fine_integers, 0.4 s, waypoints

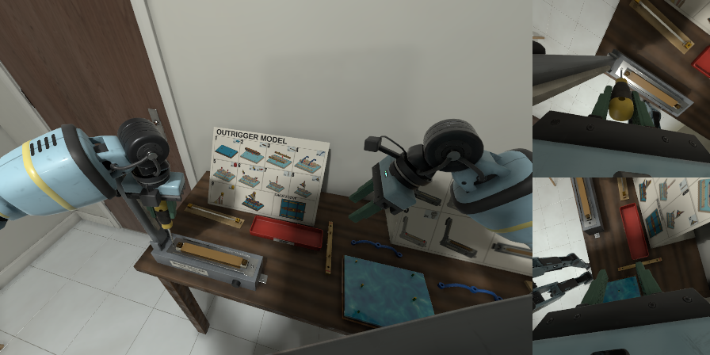R 391 -275 271, 22 41 -88, 89 -46 1, 50. L 492 173 229, 7 14 -99, -13 -98 -15, 33. Base. Head -10 41. Camera 108 -15 642, 74 -14 -66, -18 -98 0
39059,-27547,27111,-24243,-14676,-6033,5046,49204,17303,22905,-29860,1968,-893,3274,0,0,0,-1817,7153

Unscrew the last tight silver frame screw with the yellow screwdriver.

39067,-27535,27046,-24240,-14672,-6018,5046,49369,17595,22885,-26037,14596,81,0,-7,14,0,-1827,7142
